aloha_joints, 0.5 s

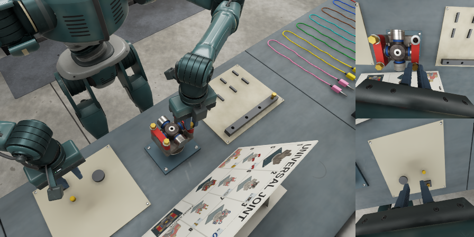R joints 105 62 -110 110 94 -81 47, 429 -291 116, 1 0 -100, 0 -100 0, 27. L joints 90 17 -86 80 -91 95 -129, 508 46 153, 1 2 -100, 20 98 2, 14. Torso joints 427. Base. Camera 761 -211 716, -43 35 -83, 62 78 1
[1.576, 0.294, -1.499, 1.391, -1.591, 1.655, -2.249, 0.13, 1.827, 1.078, -1.924, 1.920, 1.636, -1.408, 0.812, 0.25, 0.427, 0.000, 0.000, 0.000]

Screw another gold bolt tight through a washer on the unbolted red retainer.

[1.577, 0.293, -1.500, 1.390, -1.588, 1.659, -2.333, 0.22, 1.827, 1.078, -1.924, 1.921, 1.635, -1.408, 0.812, 0.25, 0.427, 0.000, 0.000, 0.000]
